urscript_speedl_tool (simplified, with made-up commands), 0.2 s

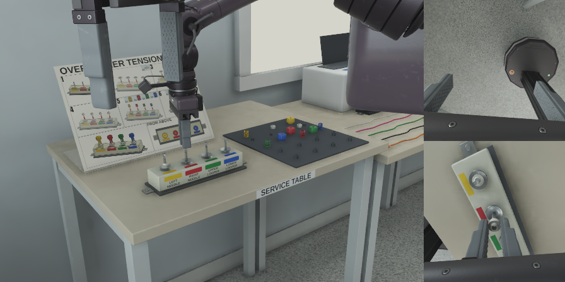R -76 355 975, 0 100 0, -28 0 96, 16. L -72 87 421, 0 100 0, 44 0 90, 110. Base. Camera 1308, -1 34 94, 100 3 0

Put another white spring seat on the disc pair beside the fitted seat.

right: speedl(in_tool([-0.001, 0.000, 0.010, 0.00, 0.00, 0.00]), a=5)
right: rq_move(255)
left: speedl(in_tool([0.000, 0.000, 0.000, 0.00, 0.00, 0.00]), a=5)
left: rq_move(0)
set_base([0.000, 0.000, 0.00])
